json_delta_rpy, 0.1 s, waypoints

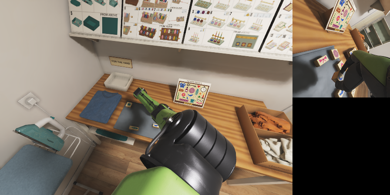R 346 -478 90, -29 25 -93, -72 -70 3, 11, tips 15 28 124, 15 65 125, 6 43 72, -10 40 63. Base. Head -52 49. Camera 98 -64 828, 41 -52 -75, -78 -62 0

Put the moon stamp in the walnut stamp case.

{"arm": {"position": {"x": 0.6, "y": 2.0, "z": -0.3}, "rotation": {"roll": -0.1, "pitch": -0.1, "yaw": 0.4}, "grip": 0.08, "thumb": {"thumb_x": 0.0, "thumb_y": 2.7, "thumb_z": -0.6}, "index": {"index_x": 0.1, "index_y": -2.6, "index_z": -0.5}, "middle": {"middle_x": -0.1, "middle_y": -0.1, "middle_z": -0.2}, "ring": {"ring_x": 0.0, "ring_y": 0.0, "ring_z": -0.1}}, "base": {"forward": -53.2, "left": 2.8, "turn_left": -6.7}, "head": {"pan": 0.1, "tilt": 0.0}}
